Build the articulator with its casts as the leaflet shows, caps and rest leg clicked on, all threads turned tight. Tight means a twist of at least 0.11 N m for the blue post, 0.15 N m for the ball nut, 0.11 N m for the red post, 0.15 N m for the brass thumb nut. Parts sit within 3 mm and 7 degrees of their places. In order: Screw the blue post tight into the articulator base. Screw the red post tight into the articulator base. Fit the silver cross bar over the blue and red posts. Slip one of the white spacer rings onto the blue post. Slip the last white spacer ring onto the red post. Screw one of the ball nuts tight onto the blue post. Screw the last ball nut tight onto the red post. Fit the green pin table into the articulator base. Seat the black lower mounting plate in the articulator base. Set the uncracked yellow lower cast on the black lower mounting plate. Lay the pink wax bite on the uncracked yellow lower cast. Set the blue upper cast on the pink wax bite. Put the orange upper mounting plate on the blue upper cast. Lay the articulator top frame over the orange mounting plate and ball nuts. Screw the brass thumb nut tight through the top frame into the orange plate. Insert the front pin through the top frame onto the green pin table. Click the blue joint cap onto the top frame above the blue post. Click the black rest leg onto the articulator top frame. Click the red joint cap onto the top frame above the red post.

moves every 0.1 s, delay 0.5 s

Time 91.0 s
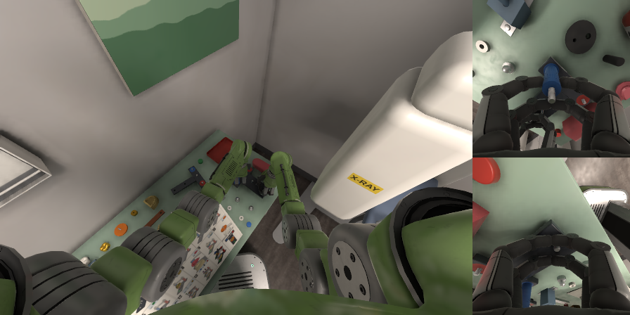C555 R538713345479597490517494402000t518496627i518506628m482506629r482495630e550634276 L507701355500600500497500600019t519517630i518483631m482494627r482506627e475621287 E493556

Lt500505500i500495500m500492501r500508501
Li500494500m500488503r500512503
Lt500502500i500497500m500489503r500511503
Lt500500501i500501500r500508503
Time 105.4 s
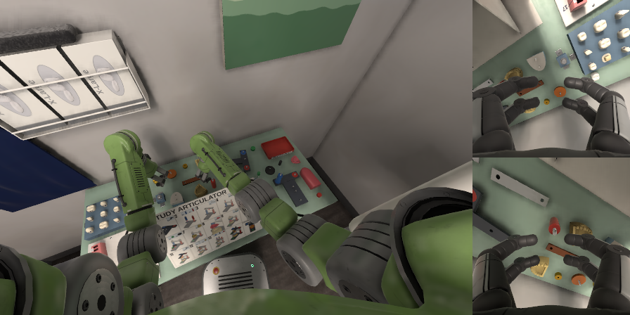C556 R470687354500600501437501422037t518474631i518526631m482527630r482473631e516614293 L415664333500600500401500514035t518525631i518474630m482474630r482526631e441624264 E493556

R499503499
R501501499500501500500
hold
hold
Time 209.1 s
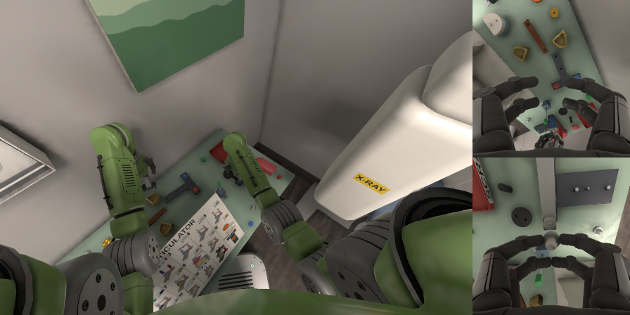C556 R501684350500600499574500432019t518484631i518518631m482507626r482493626e535625280 L417650327500600501473500596037t518526630i518474631m482474630r482526630e444608257 E493556

R500499499i499488495
Ri499488495
Ri499488495
Ri498488495
Ri498488495
Ri498488494
R502500500i498488494
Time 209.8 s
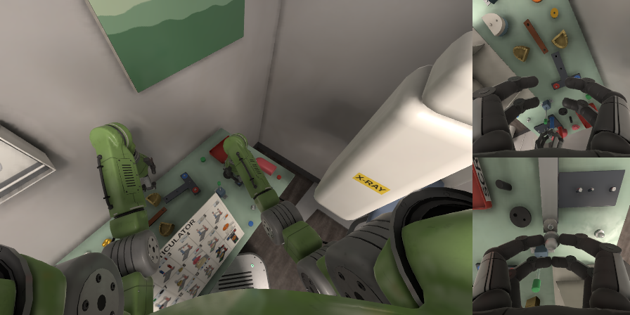C556 R501686350500600500574500433019t518484631i518518631m482507626r482493626e535625280 L417650327500600501473500596037t518526630i518474631m482474630r482526630e444608257 E493556

R503500502i498488494
R504500503i498488495
R504500503i498488495
R505500503i498488495
R505500504i498488495
R504501503i498488494
R503502501i498488494
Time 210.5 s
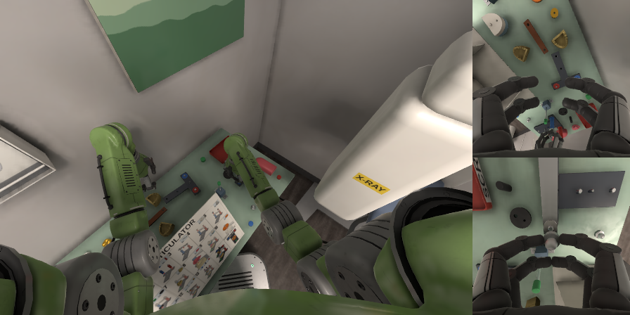C556 R502687351500600500574500433019t518483631i518518631m482507626r482493626e535625281 L417650327500600501473500596037t518526630i518474631m482474630r482526630e444608257 E493556

R502503500i498488494
R501503500i498488495
R500503499i498488495
Ri497488494
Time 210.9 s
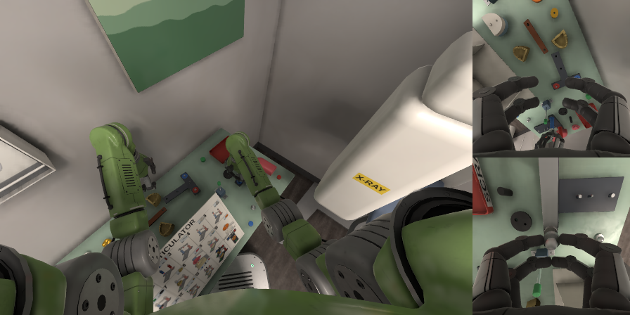C556 R504687352500600500574500433019t518484631i518518631m482507626r482493626e535625282 L417650327500600501473500596037t518526630i518474631m482474630r482526630e444608257 E493556

Rt501508496i497487494
Ri497487494
R501501499i497487494
R501501499500504500500t500509496i497486493m500498499r500502499
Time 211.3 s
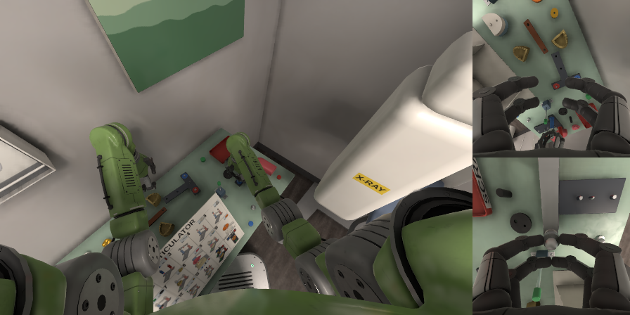C556 R504688353500600500574500433019t518484631i518518631m482507626r482493626e535625282 L417650327500600501473500596037t518526630i518474631m482474630r482526630e444608257 E493556

R499500501500523500500i497486493
R497499504500544500500t500509495i497486493
R497499506500556500500t500509496i497487494
R498499507500558500500t500508496i497488494
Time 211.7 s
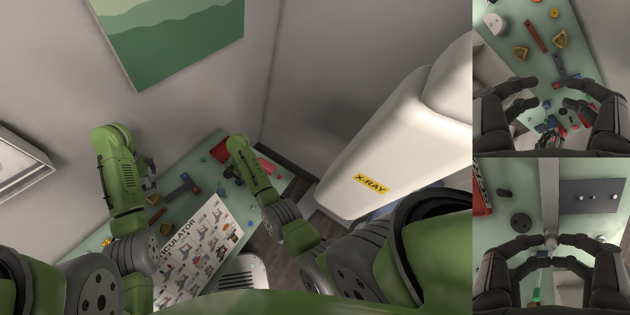C556 R504688353500600500574500433018t519484631i518518631m482507626r482493626e535625282 L417650327500600501473500596037t518526630i518474631m482474630r482526630e444608257 E493556

R500499507500558500500i497488495m500499500r500501500
R502499507500558500500t500507496i497488495
R503499506500558500500i497489495m500501500r500500501
R504499506500559500500t500507497i497489495r500499500
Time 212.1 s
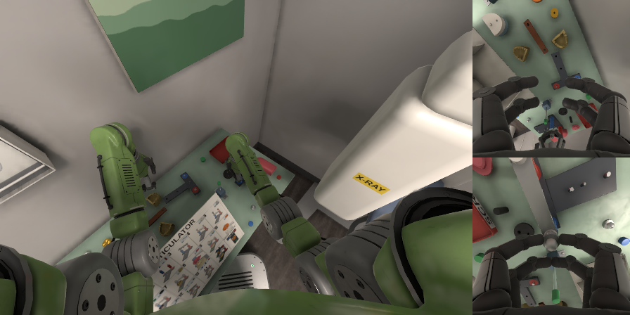C556 R503689355500600500530500405018t519484631i518518630m482507626r482493626e534623284 L417650327500600501473500596037t518526630i518474631m482474630r482526630e444608257 E493556

R506499504501558500500t500506497i497490496m500501500r500499500
R507499503501558500500i497490496
R508499502500558500500t500507496i497489495m500499500
R508499501500558500500t499508495i497488494m500498499r500502499
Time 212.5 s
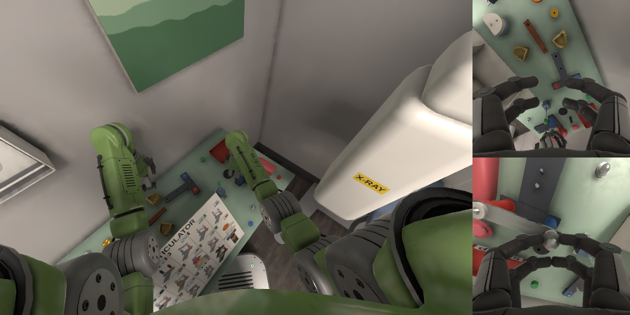C556 R504689358500600500449500414018t519484631i518518631m482507627r482493627e533620287 L417650327500600501473500596037t518526630i518474631m482474630r482526630e444608257 E493556

R508499499500558500500i497488494
R508499497500558500500i497488494
R507499496500559500500i497488494
R506499495500558500500i497488494
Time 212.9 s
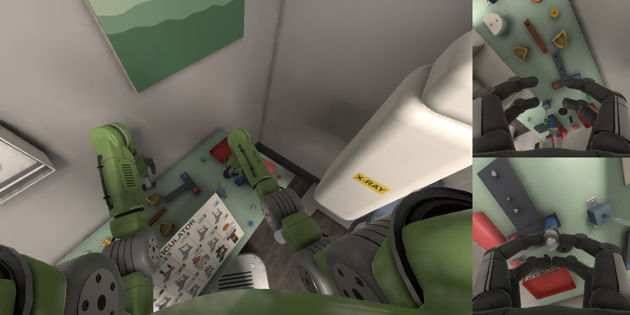C556 R506689359500600500402500481018t519484631i518518631m482508627r482492627e534617288 L417650327500600501473500596037t518526630i518474631m482474630r482526630e444608257 E493556

R505499493500558500500i497488495
R504499493500558500500i497488494
R503499492500559500500i497488495
R501499491500559500500i497489495
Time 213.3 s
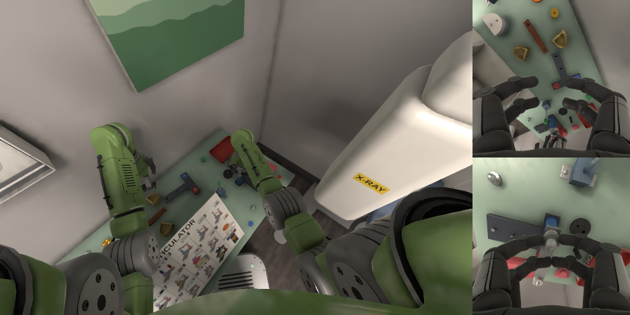C556 R509689359500600500421500561018t518484631i518518630m482507626r482493626e536615287 L417650327500600500473500596037t518526630i518474631m482474630r482526630e444608257 E493556

R499499492500558500500i497489495
R498499492500558500500i497489495
R496499493500558500500i497489496
R495499494500558500500i497489496
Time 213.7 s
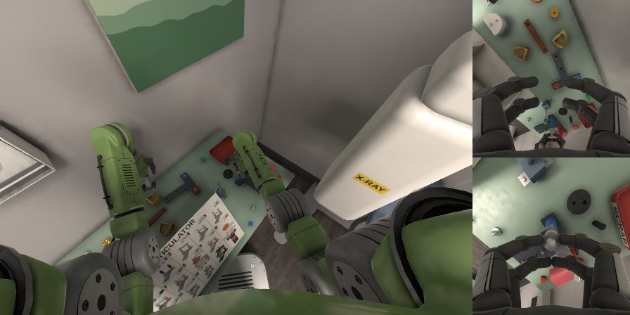C556 R511689356500600500492500600018t518483631i518517630m482507626r482493626e537612284 L417650327500600500473500596037t518526630i518474631m482474630r482526630e444608257 E493556

R494499495500558500500i497489495
R493499496500558501500t501508496i497489495r500501500
R493499498500558501500i496490495m500500501r500499500
R493499499500555500500i496490495
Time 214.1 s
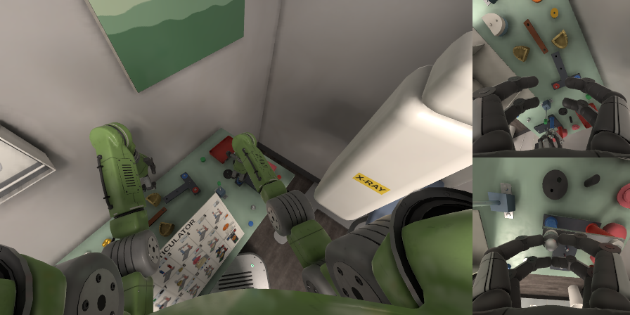C556 R509689353500600500569500572018t518483631i518517631m482507626r482493626e537610282 L417650327500600500473500596037t518526630i518474631m482474630r482526630e444608257 E493556

R496499499500535500500t500507496i496491495m500501500
R499499499500514500500i496491496m500501500
Ri496491496
Ri496489496m500499500r500501500
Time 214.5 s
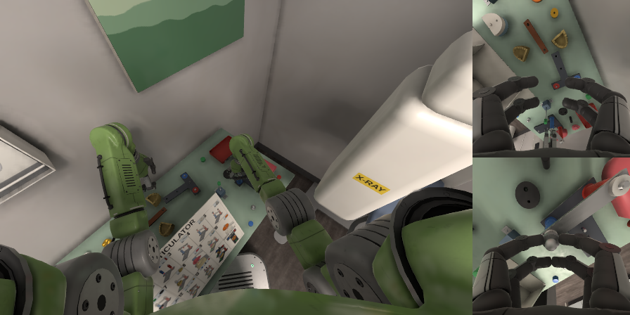C556 R507689352500600500600500497018t519484631i518518631m482507626r482493627e535606283 L417650327500600500473500596037t518526630i518474631m482474630r482526630e444608257 E493556

Rt500508496i496488495m500498499r500502500
Rt500508495i496488494r500502499
R500501498500499500500t500504498i498494498m500499500r500501500 L501500499
R500501497500497500500t499500500i500500501m500501500r500499500
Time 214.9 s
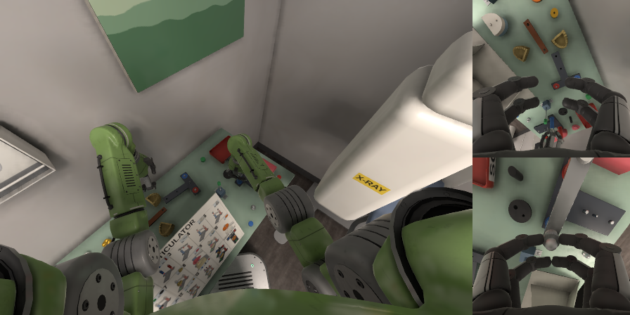C556 R505689352500600500594500465018t519484631i518518631m482508627r482492627e535605283 L417650327500600500473500596037t518526630i518474631m482474630r482526630e444608257 E493556

R501501497500496500500t500499500i500501500m500502500r500498500e501506498
R501502497500496500500t500498500i500501500m500503500r500497500
R503501498500485500500t500498500i500502499m500503500r500497500
R506499498500464500500t500497499i500503499m500503500r500496500
R508499499500449500500t500494500i500507499m500510502r500490502
R509500501500444501500t500495500i500505500m500511503r500489503
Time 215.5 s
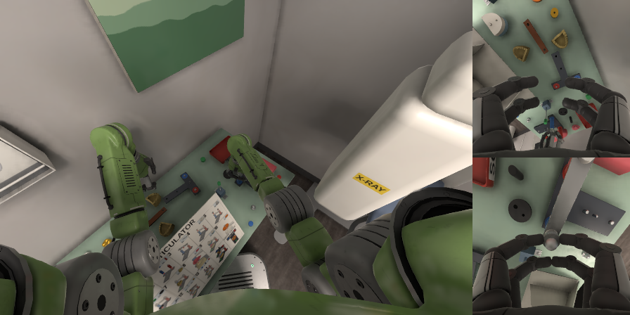C556 R505689352500600500595500468020t519483631i518519632m482508627r482493627e535606283 L417650327500600501473500596037t518526630i518474631m482474630r482526630e444608257 E493556

R509499503500443501500t500498500i500501500r500491503
R508500504500442500500i500498500m500505502r500495502
R506499505501443500500t500501500
R505500506500443500500m500502501
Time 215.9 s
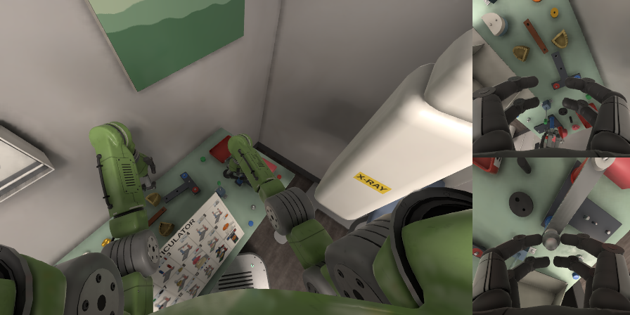C556 R507688351500600500600500503026t519480631i518522631m482511627r482489627e536607282 L418649327500600500473500596037t518526630i518474631m482474630r482526630e444607257 E493556

R504499507500443500500i500499500r500499501
R502499508500443500500
R500499507500443500500
R498499507500443500500
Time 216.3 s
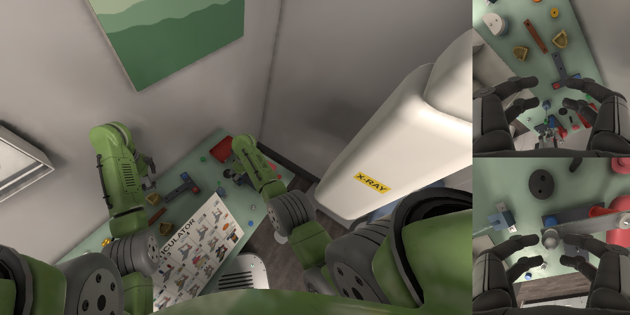C556 R510689353500600500566500575032t519476631i518524631m482521630r482479630e537610282 L417649327500600501473500596037t518526630i518474631m482474630r482526630e444608257 E493556

R497499507500443501500
R495499506500443501500
R494500504501443500500
R493499503501443500500
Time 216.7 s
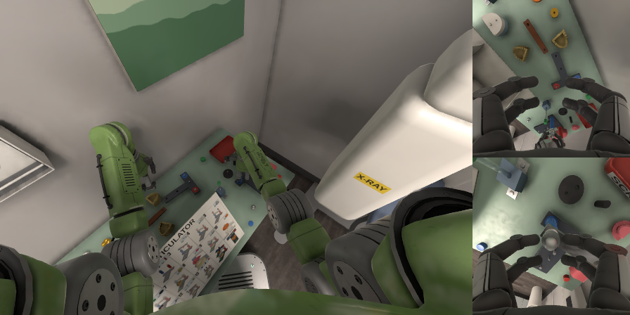C556 R511688356500600500490500599030t519477631i518523630m482523631r482478631e536612285 L417649327500600501473500596037t518526630i518474631m482474630r482526630e444607257 E493556

R493499501500443500500
R492499500500443500500
R492500497500443500500
R492499496500443500500
